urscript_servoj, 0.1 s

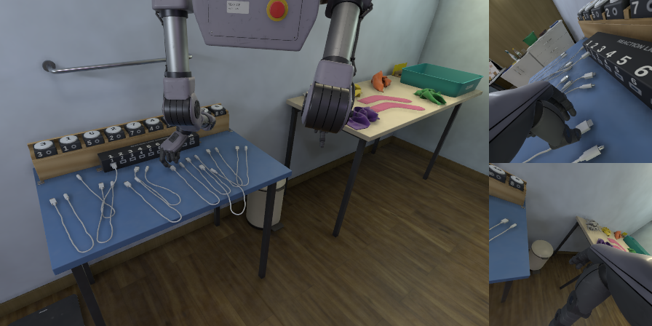R joints -52 -8 136 0 -47 -8, 190 -250 205, 0 0 -100, 100 0 0, 96, tips 15 -12 123, 26 105 124, 5 106 125, -16 106 122, -40 102 103. L joints -19 -4 84 -27 -95 143, 167 334 40, 0 0 -100, 75 -66 0, 23, tips 15 -28 125, 22 -66 125, 5 -66 125, -11 -40 66, -27 -37 60. Torso joints 641. Base. Camera -812 -65 695, 84 8 -54, 12 -99 4
servoj([-0.9074, -0.1377, 2.3710, -0.0028, -0.8177, -0.1363]) # right
rq_move(0) # right
set_thumb([0.015, -0.012, 0.123]) # right
set_index([0.026, 0.105, 0.124]) # right
set_middle([0.005, 0.106, 0.125]) # right
set_ring([-0.016, 0.106, 0.122]) # right
set_little([-0.040, 0.102, 0.103]) # right
servoj([-0.3324, -0.0658, 1.4736, -0.4748, -1.6497, 2.5016]) # left
rq_move(194) # left
set_thumb([0.015, -0.028, 0.125]) # left
set_index([0.022, -0.066, 0.125]) # left
set_middle([0.005, -0.066, 0.125]) # left
set_ring([-0.011, -0.040, 0.066]) # left
set_little([-0.027, -0.037, 0.060]) # left
set_torso([0.641])
set_base([0.000, 0.000, 0.0000])

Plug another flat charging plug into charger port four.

servoj([-0.9076, -0.1369, 2.3712, -0.0026, -0.8178, -0.1355]) # right
servoj([-0.3227, -0.0664, 1.4244, -0.4795, -1.6067, 2.4943]) # left
rq_move(193) # left
set_index([0.022, -0.067, 0.125]) # left
set_middle([0.005, -0.067, 0.125]) # left
set_base([0.000, 0.000, -0.0006])
